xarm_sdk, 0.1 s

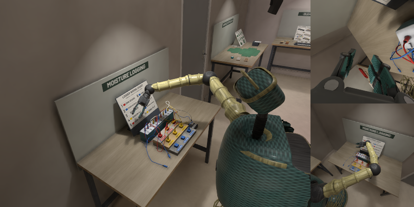R 840 -371 281, 22 77 -60, -84 -16 -52, 47. Base. Camera 228 808 1166, 31 -80 -52, -94 -33 -5
arm.set_servo_cartesian([840.5, -370.7, 280.9, -138.9, 37.6, -51.2])
arm.set_gripper_position(355)
base.move(0.0, 0.0, 0.0)

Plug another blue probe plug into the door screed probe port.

arm.set_servo_cartesian([836.7, -356.4, 295.3, -134.1, 44.6, -60.5])
